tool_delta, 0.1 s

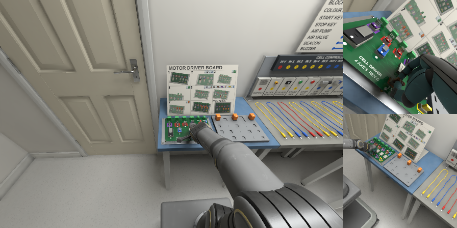R 105 525 417, 5 99 11, 4 -11 99, 0, tips 15 32 90, 16 45 91, 6 38 53. Base. Camera 549, 0 67 74, 100 0 0

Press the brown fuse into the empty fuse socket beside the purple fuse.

R500498507501500500500t504522485i505481485m500500500 B500500500
